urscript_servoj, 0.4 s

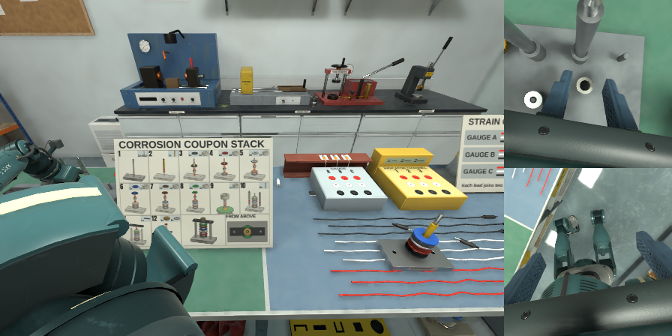R joints 133 30 -82 93 -48 114 -105, 335 -111 449, 0 0 -100, 0 -100 0, 110. L joints 112 121 -106 49 -82 61 -39, 86 853 61, 39 29 -87, 59 -81 -1, 38. Torso joints 397. Base. Head 44 34. Camera 93 61 503, 60 57 -56, 69 -72 0
servoj([2.3152, 0.5219, -1.4252, 1.6238, -0.8384, 1.9921, -1.8255]) # right
rq_move(0) # right
servoj([1.9484, 2.1059, -1.8575, 0.8501, -1.4305, 1.0593, -0.6827]) # left
rq_move(168) # left
set_torso([0.397])
set_base([0.000, 0.000, 0.0000])
set_head([0.7665, 0.5950])

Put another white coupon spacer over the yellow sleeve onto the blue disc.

servoj([2.0419, 2.0970, -1.9839, 0.7891, -1.4028, 1.0044, -0.7350]) # left
